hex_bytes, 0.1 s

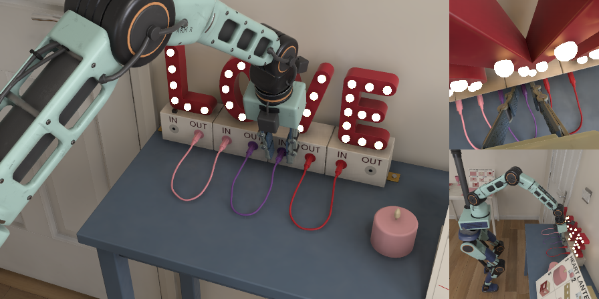R 84 764 952, 10 95 30, 94 1 -35, 30. Camera 817, -2 62 78, 100 3 0

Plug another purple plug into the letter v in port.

8057FB796800800800C88
